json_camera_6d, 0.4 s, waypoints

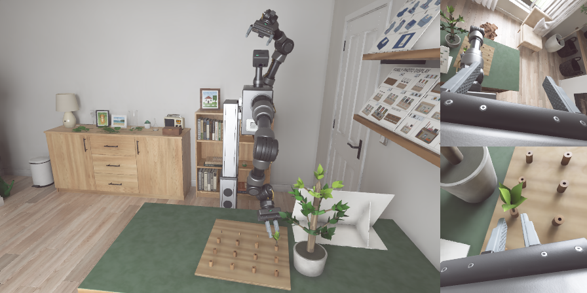R 251 410 1273, 15 87 -47, -98 5 -21, 26. L 201 -579 1470, -41 77 -50, -91 -41 11, 110. Base. Camera 1627, 1 -96 -29
{"right": {"position": [0.251, 0.410, 1.273], "rotation": [0.158, -0.491, -0.857, -0.977, 0.051, -0.209], "gripper": 0.026}, "left": {"position": [0.201, -0.579, 1.470], "rotation": [0.120, -0.494, -0.861, -0.906, -0.408, 0.108], "gripper": 0.110}, "base": [0.000, 0.000, 0.000]}

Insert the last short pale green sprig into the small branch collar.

{"right": {"position": [0.257, 0.432, 1.247], "rotation": [0.156, -0.496, -0.854, -0.977, 0.051, -0.208], "gripper": 0.026}, "left": {"position": [0.201, -0.579, 1.470], "rotation": [0.120, -0.494, -0.861, -0.906, -0.409, 0.108], "gripper": 0.110}, "base": [0.000, 0.000, 0.000]}
